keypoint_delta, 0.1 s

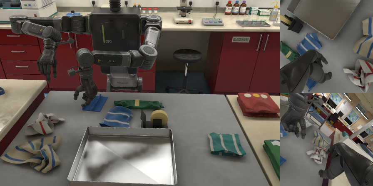R -439 528 1053, -1 99 -17, -4 -17 -98, 41, tips 15 8 124, 15 85 125, 6 43 74, -10 40 66, -21 39 59. L -287 602 949, -61 77 18, -71 -63 31, 18, tips 15 -24 124, 15 -70 125, 6 -43 74, -10 -40 66, -21 -39 59. Base. Camera 1520, 0 51 86, 100 0 0

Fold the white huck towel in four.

R500500500501500505501498496t500501500i500499500m500500500r500500500l501500499 L494512500491491503498499507t500500500i500499500m500500500r500500500l501499499 B500500500
